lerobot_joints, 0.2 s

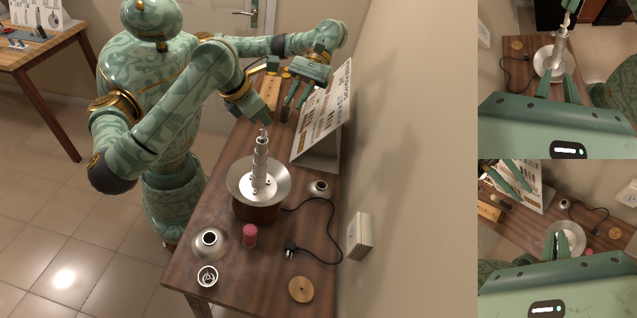R joints 120 42 -64 97 -112 109 -25, 543 -135 383, 34 45 -82, 79 -61 -1, 5. L joints 108 22 -61 71 -92 103 -76, 568 10 346, -13 -75 -64, -98 18 -1, 24. Torso joints 208. Base. Camera 721 -606 792, -31 59 -74, 88 47 0
{"right_j1.pos": 120.1, "right_j2.pos": 41.5, "right_j3.pos": -63.6, "right_j4.pos": 97.5, "right_j5.pos": -112.4, "right_j6.pos": 109.2, "right_j7.pos": -24.6, "right_grip.pos": 4, "left_j1.pos": 108.0, "left_j2.pos": 21.9, "left_j3.pos": -60.5, "left_j4.pos": 71.1, "left_j5.pos": -92.1, "left_j6.pos": 102.7, "left_j7.pos": -75.9, "left_grip.pos": 22, "t1.pos": 208.2, "forward.pos": 0.0, "left.pos": 0.0, "turn_left.pos": 0.0}

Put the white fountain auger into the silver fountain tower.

{"right_j1.pos": 117.5, "right_j2.pos": 42.8, "right_j3.pos": -63.4, "right_j4.pos": 100.5, "right_j5.pos": -113.0, "right_j6.pos": 107.2, "right_j7.pos": -22.5, "right_grip.pos": 0, "left_j1.pos": 107.9, "left_j2.pos": 21.9, "left_j3.pos": -60.5, "left_j4.pos": 71.1, "left_j5.pos": -92.1, "left_j6.pos": 102.7, "left_j7.pos": -75.9, "left_grip.pos": 22, "t1.pos": 208.3, "forward.pos": 0.1, "left.pos": -0.1, "turn_left.pos": 0.0}
